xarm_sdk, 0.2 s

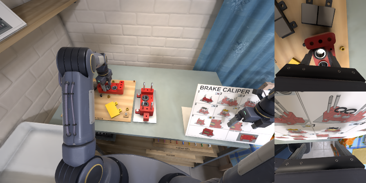R 383 -419 962, 0 0 -100, 12 -99 0, 100. L 555 333 876, 0 0 -100, 98 -21 0, 54. Base. Head 12 50. Camera 48 15 1501, 62 13 -77, 20 -98 0
right.set_servo_cartesian([382.6, -418.8, 962.0, 179.8, -0.1, 6.9])
right.set_gripper_position(772)
left.set_servo_cartesian([555.4, 332.7, 876.4, 179.9, -0.3, 77.9])
left.set_gripper_position(414)
base.move(0.0, 0.0, 0.0)
head.move(11.6, 50.3)

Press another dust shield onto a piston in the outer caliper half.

right.set_servo_cartesian([382.5, -418.7, 962.2, 179.7, -0.1, 6.9])
left.set_servo_cartesian([555.3, 332.4, 884.7, 179.7, -0.3, 77.9])
